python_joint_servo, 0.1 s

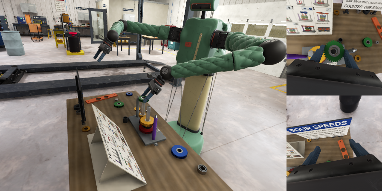R joints 103 62 -107 109 -123 67 72, 856 -405 1124, 60 -16 -79, -26 -96 0, 94. L joints 92 41 -111 108 -124 40 48, 825 68 968, 49 -37 -79, -61 -79 0, 61. Torso joints 754. Base. Camera 1469 636 1395, -67 -60 -43, -69 72 6
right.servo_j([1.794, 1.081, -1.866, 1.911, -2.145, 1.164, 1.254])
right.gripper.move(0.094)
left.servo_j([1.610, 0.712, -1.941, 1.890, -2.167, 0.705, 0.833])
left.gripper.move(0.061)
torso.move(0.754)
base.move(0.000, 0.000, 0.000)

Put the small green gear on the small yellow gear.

right.servo_j([1.791, 1.081, -1.867, 1.911, -2.149, 1.162, 1.257])
left.servo_j([1.592, 0.711, -1.944, 1.884, -2.192, 0.695, 0.843])
left.gripper.move(0.049)
torso.move(0.757)
